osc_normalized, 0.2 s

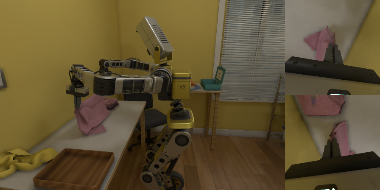R 516 -89 994, 19 0 -98, -98 -1 -19, 4. L 517 252 993, 19 0 -98, 98 0 19, 4. Base. Camera -11 1025 1302, 18 -94 -29, -98 -18 -4

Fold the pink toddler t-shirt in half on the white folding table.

[0.068, 0.001, -0.059, -0.005, 0.008, 0.001, 1.00, 0.071, -0.002, -0.056, 0.000, 0.000, 0.000, 0.96, 0.000, 0.000, 0.000]
